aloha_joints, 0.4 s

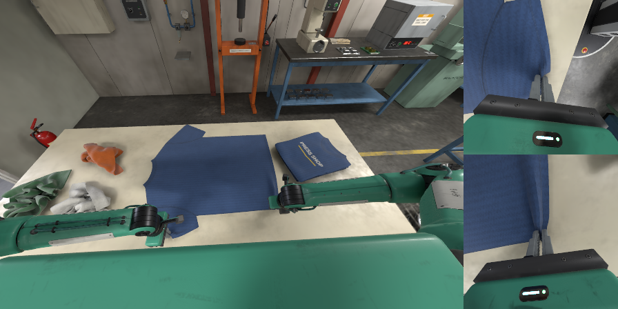R joints 59 54 -108 127 -146 69 -91, 376 -223 816, 20 0 -98, 0 -100 0, 6. L joints 44 63 -98 133 39 -71 -10, 280 258 814, 0 -1 -100, -100 0 0, 4. Torso joints 740. Base. Head -3 52. Camera 129 -4 1524, 62 -3 -78, -5 -100 0
[0.768, 1.103, -1.709, 2.318, 0.687, -1.240, -0.177, 0.04, 1.024, 0.938, -1.887, 2.208, -2.549, 1.202, -1.592, 0.06, 0.740, 0.000, 0.000, 0.000, -0.050, 0.900]

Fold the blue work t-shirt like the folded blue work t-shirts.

[0.765, 1.102, -1.711, 2.312, 0.685, -1.235, -0.177, 0.05, 1.023, 0.940, -1.888, 2.208, -2.549, 1.200, -1.594, 0.03, 0.739, 0.000, 0.000, 0.000, -0.052, 0.899]
